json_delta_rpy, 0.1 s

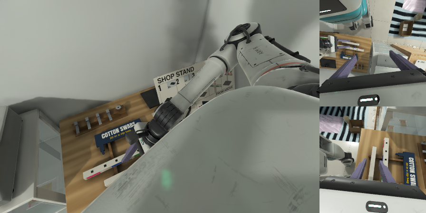R 301 -79 79, 19 54 -82, 94 -33 0, 50. L 329 174 462, 0 0 -100, 0 100 0, 128. Base. Head -46 50. Camera 124 -55 574, 45 -46 -76, -72 -70 0

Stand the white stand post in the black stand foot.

{"right": {"position": {"x": 0.7, "y": 0.7, "z": -4.9}}}
